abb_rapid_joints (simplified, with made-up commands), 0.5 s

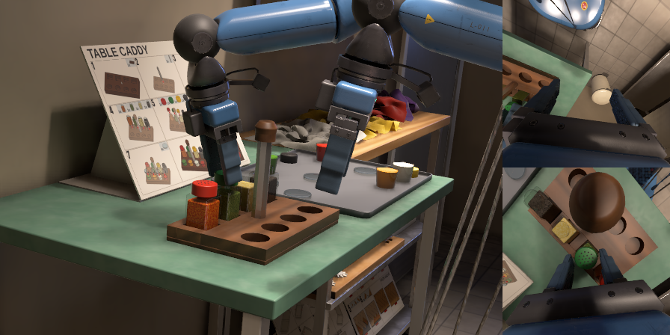R joints -33 35 43 -4 -94 -15, 491 30 101, -19 -21 -96, -74 67 0, 48. L joints 6 -33 134 0 -91 1, 267 238 174, 17 3 -98, -12 99 0, 94. Torso joints 830. Base. Camera 46 1284 422, 30 -93 -23, -94 -32 8
T_ROB_R: MoveAbsJ [-32.9,34.8,43.1,-4.4,-94.0,-14.8], v10, fine, tool0;
T_ROB_R: g_MoveTo 48.2;
T_ROB_L: MoveAbsJ [6.5,-33.5,134.3,-0.3,-90.8,0.5], v10, fine, tool0;
T_ROB_L: g_MoveTo 94.0;
Set_torso [830.2];
Set_base [0.0,0.0,0.0];

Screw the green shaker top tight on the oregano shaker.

T_ROB_R: MoveAbsJ [-35.3,32.3,47.5,-9.1,-93.8,-32.7], v40, fine, tool0;
T_ROB_R: g_MoveTo 34.2;
Set_base [0.0,0.1,0.0];
